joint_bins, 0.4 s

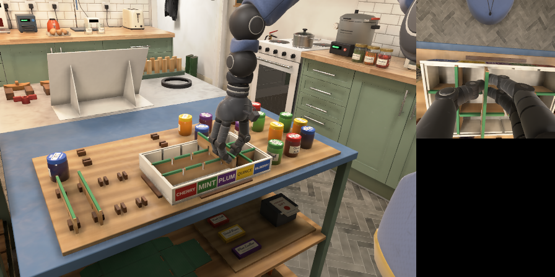R joints 21 120 -58 134 -44 0 82, 319 -636 92, 6 4 -100, 85 52 7, 0, tips 0 -11 176, 15 11 177, -15 11 177. Torso joints 713. Base. Camera 424 172 525, -5 -90 -43, -100 3 5

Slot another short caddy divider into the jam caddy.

125 120 123 125 131 120 125 0 128 128 128 128 128 128 128 128 128 128 128 128 128
